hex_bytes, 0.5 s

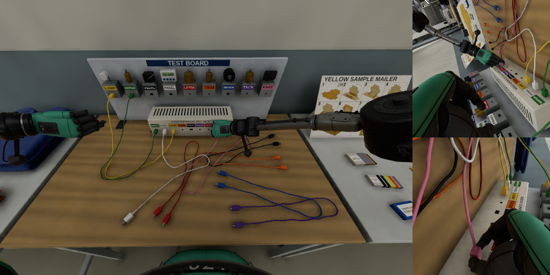R 58 508 521, -5 65 75, -99 6 -11, 5, tips 17 34 124, 15 61 126, 7 45 63, -10 43 56, -22 42 51. L -366 321 378, 29 37 88, -94 -6 33, 12, tips 16 -28 124, 15 -66 125, 7 -43 74, -10 -40 66, -22 -39 59. Base. Head 0 43. Camera 565, 0 73 69, 100 0 0

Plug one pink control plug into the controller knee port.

7F3808735800800800DCE7F97A28047FE8488068017F38348017D78347FB7F3827800800800800800800DFF800800800800800800800800800800800800800800800800800800800800
